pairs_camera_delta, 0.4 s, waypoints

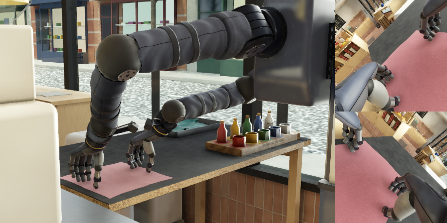R -86 177 1446, -4 98 20, -83 -15 53, 45, tips 15 17 124, 21 77 125, 4 77 125, -13 74 122, -28 76 109. L -222 199 1310, -4 98 20, 57 19 -80, 47, tips 14 -15 124, 21 -76 125, 4 -77 125, -13 -74 122, -28 -76 109. Base. Camera 430, 0 -99 -17

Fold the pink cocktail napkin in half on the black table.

R: position x=-5 y=+1 z=+5 rotation rx=+0.1 ry=+0.1 rz=-0.3 grip=-17 thumb thumb_x=+0 thumb_y=+2 thumb_z=+0 index index_x=+0 index_y=-4 index_z=+0 middle middle_x=+0 middle_y=-5 middle_z=+0 ring ring_x=+0 ring_y=-3 ring_z=+0 little little_x=+0 little_y=-2 little_z=+0 | L: position x=-5 y=+2 z=+4 rotation rx=-0.1 ry=+0.0 rz=-0.1 grip=-7 thumb thumb_x=+1 thumb_y=-6 thumb_z=+0 index index_x=+0 index_y=+4 index_z=-1 middle middle_x=+0 middle_y=+2 middle_z=+0 ring ring_x=+0 ring_y=+3 ring_z=+0 little little_x=+0 little_y=+2 little_z=+0 | base forward=+0 left=+0 turn_left=+0.0
